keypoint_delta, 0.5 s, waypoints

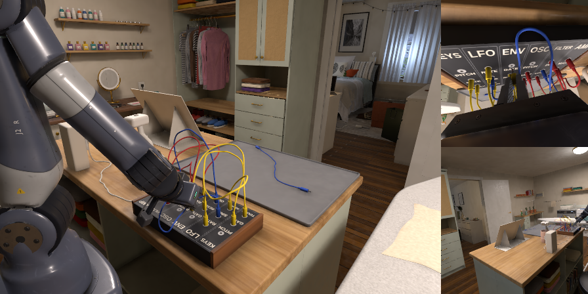R -82 381 611, 25 74 62, -93 0 38, 11. Base. Camera 470, 0 34 94, 100 1 0

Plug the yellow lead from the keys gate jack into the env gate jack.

R500511497490498506510498498 B500500500
